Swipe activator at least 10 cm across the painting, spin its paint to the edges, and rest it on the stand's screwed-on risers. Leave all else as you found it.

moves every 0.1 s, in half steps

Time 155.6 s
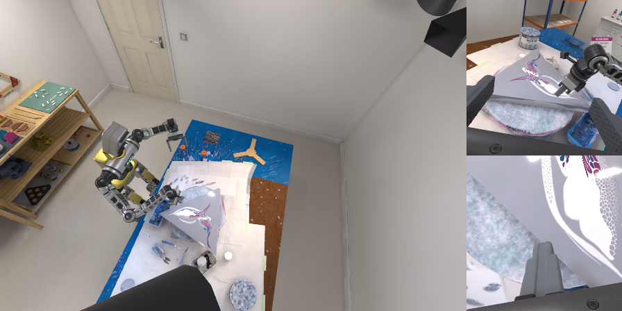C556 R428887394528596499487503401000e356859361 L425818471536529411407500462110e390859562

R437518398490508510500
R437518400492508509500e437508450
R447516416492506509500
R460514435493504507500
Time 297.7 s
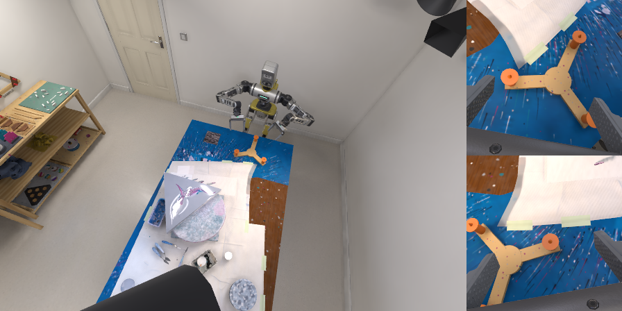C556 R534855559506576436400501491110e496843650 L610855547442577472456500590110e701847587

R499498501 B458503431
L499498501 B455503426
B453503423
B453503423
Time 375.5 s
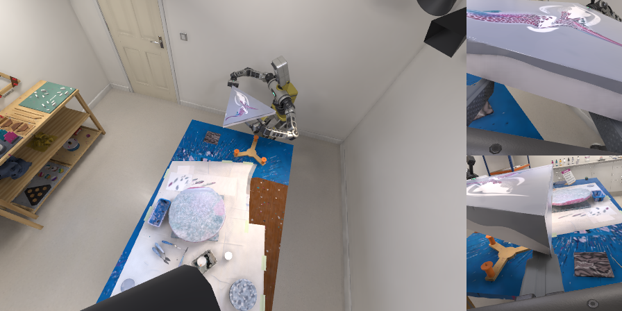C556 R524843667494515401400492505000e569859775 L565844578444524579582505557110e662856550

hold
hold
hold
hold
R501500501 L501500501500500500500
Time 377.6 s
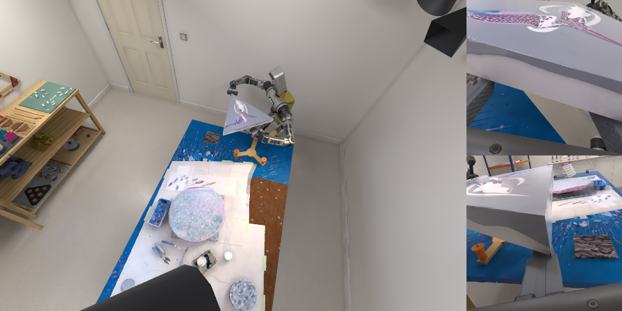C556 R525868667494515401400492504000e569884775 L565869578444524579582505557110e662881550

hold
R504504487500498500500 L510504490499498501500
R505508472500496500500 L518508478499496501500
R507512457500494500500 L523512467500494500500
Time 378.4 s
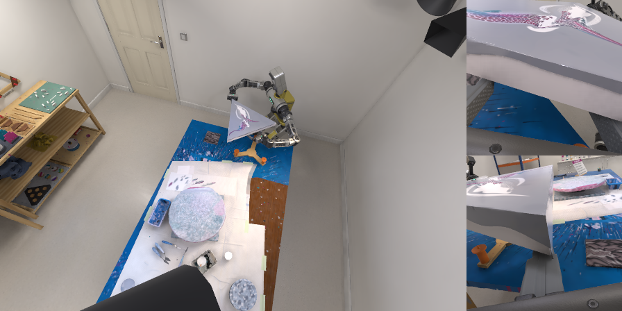C556 R527873650501514401400492497000e563888764 L574874565438524575578505563110e673877550

R509516446500492500500 L530516459500492500500
R509518446500494500500 L530516459500492500500
R509516446500494500500 L530516459499492501500
R508516447500492500500 L527516459499492501500
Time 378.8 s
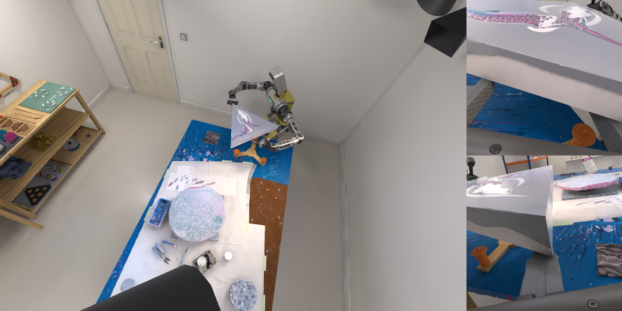C556 R529877638507514401401492492000e559891754 L580878556434524571574506567110e680869551

R508518447501492501500 L527516459500494500500
R509518446500494500500 L530516459500492500500
R509516446499494501500 L530518459500492500500
R510516449499494501500 L530516459499492501500
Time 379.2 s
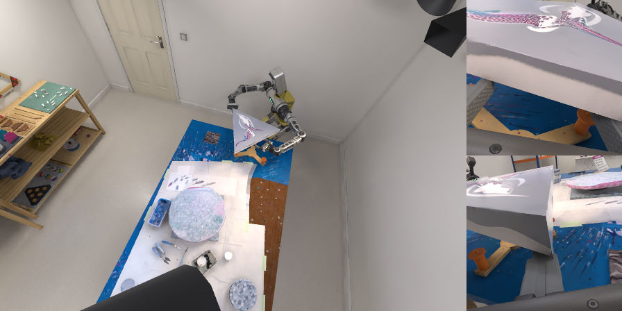C556 R531881626512514402401492486000e556893743 L587883547430524567570506571110e683863552

R508518447500494500500 L528516458499492501500
R508516447500494500500 L528516458500492500500
R507516449500492500500 L528516458500492500500
R507518449500492500500 L530516459500492500500
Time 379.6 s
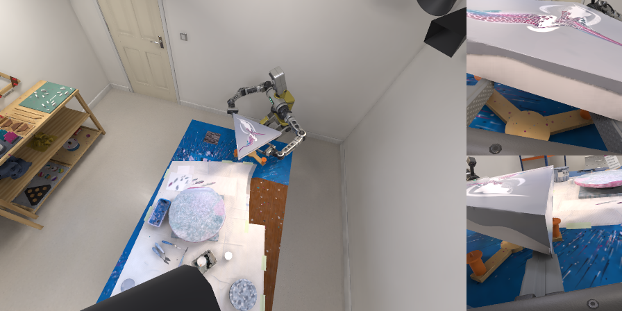C556 R532886614518514403402492481000e555895731 L593887538426524563566506575110e684861553

R507516449500494500500 L530516459499492501500
R510516449500494500500 L528518458499492501500
R508518450499494501500 L527518459500492500500
R507524454499494501500 L523524467500494500500
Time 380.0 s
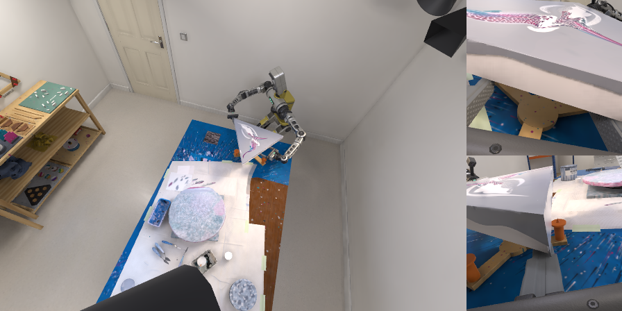C556 R534890603523514404403491476000e556896719 L599891529423524559562506578110e684862553

R507530460500496500500 L519532474499496501500
R505536472500496500500 L511536483500496500500
R504538484 L505536491
R504542493 L501538499
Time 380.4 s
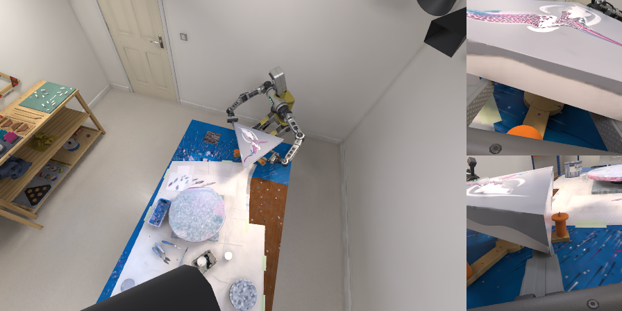C556 R535898597525514404404491473000e559899711 L601900525422524558560505580110e682866552

R503542497 L500540503
R501542499 L499540504
R500540500 L497536503
R501534501 L497530503
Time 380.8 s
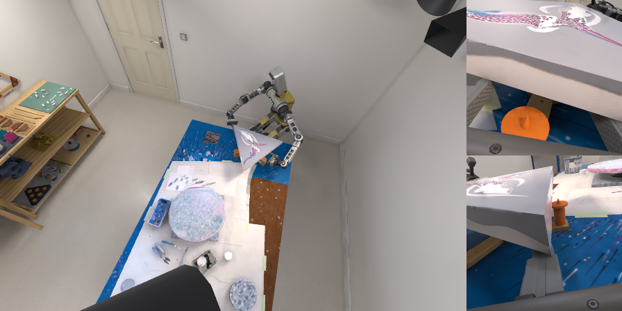C556 R535908597525514404404492474000e562903709 L601909525422524557560505580110e681871552

R503524500 L497522503
R503512500 L500510503
hold
hold
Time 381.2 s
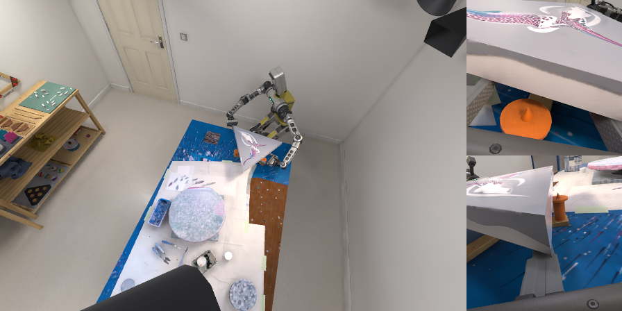C556 R535910597525514404404491474000e563904709 L601911525422524558560505580110e680874552

hold
R500504500 L499504501499500501500
R500510500 L497510503
R500514500 L499512501
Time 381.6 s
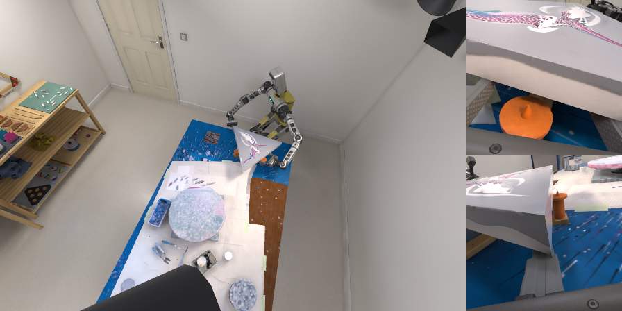C556 R535912597525514404404491474000e563905709 L601913525422524557560506580110e680874552

R500514500 L499512501
R500514500 L499512501
R500514500 L499514501
R501514499 L500514500
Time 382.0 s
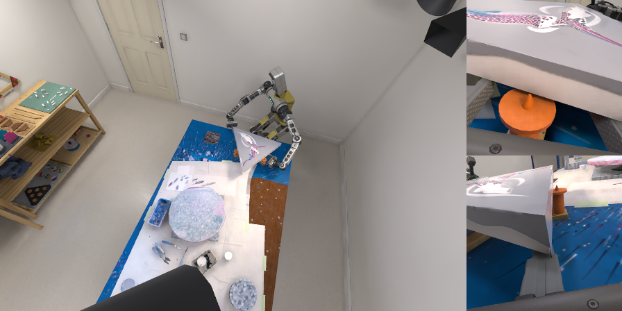C556 R535916597525514404404491474000e564906708 L601917525422524557560506580110e679877552

R501514499 L500512500
R500512500 L500510500
R500510500 L500512500499500499500
hold
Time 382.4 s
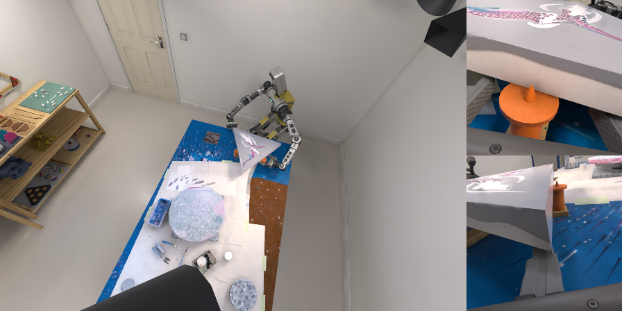C556 R535918597525514404404491473000e565907707 L601919525422524557560506580110e678879552

hold
hold
hold
R505500515 L512496492
R511500529 L525492482
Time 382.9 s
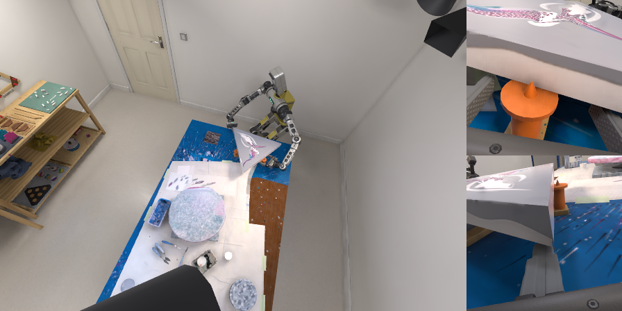C556 R535918599525514404404491474000e565907709 L603918524422524557560506580110e678879552

R514500541 L534488475
R517498546 L541488470
R519480545 L544482467
R518458536 L543474472
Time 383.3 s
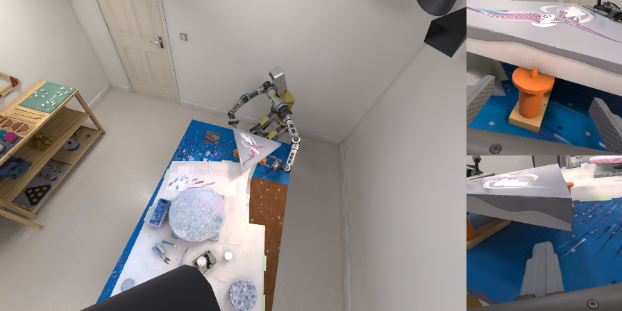C556 R539915609525514404404491474000e564911721 L612915517422524557560506580110e676880552

R516436526 L535450480
R515422519500500500518 L525426488
R515418516503502500500 L522414494
R516418515506506500540e470444535 L522414494
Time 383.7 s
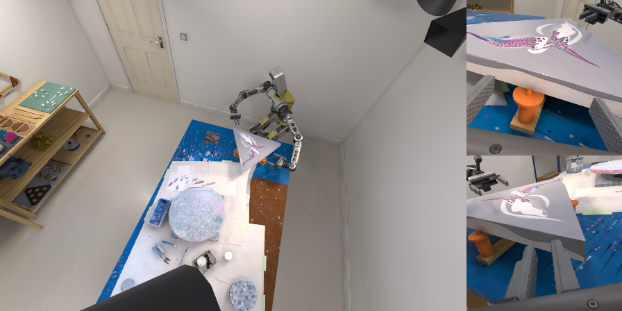C556 R542899613523516404404492475032e560905730 L618899515422525557560506580110e680873551

R522420515513512498530e465422544 L527412495500494497500
R527424517520520496540 L531410499500488492500
R529428519522524494540 L538410503498482487500e545386531
R527434517522524494532 L544414503498478485500
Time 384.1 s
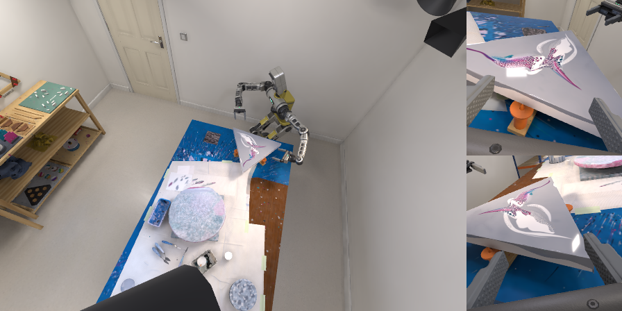C556 R548882617510529405401497489102e552883739 L625879515418531548552503586110e687852555

R522448515520520494500 L540428501498480485500
R515462511515516495500 L528446502498484487500
R506482505508510497500 L516472501
L506492500
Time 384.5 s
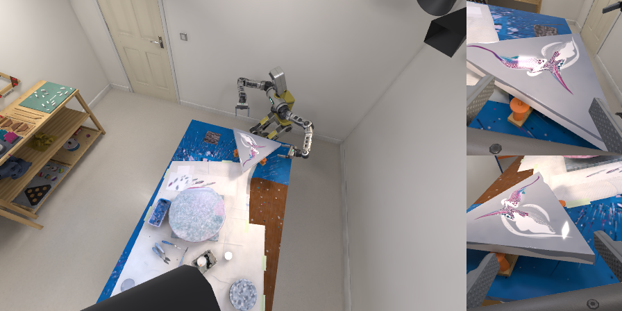C556 R551875619501537407400499499110e551868741 L631869515416538540543500590110e693839562

R499500499
hold
hold
hold
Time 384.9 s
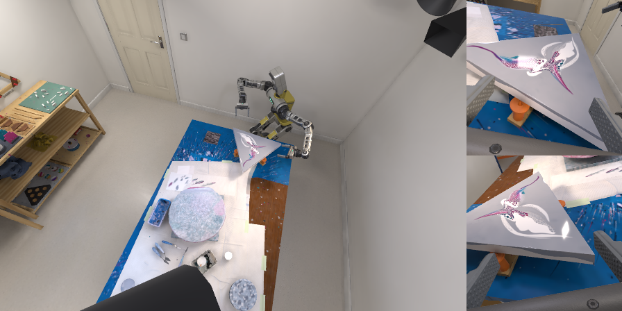C556 R551875619501537407400500499110e551868741 L631869515416537540544500590110e693839562

hold
hold
hold
hold
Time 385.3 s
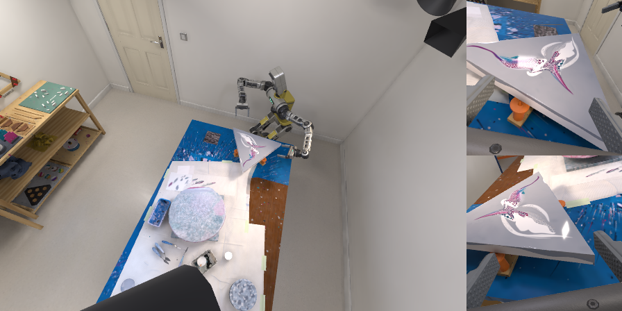C556 R551875619501537407400500499110e551868741 L631869515416537540544500590110e693839562

done
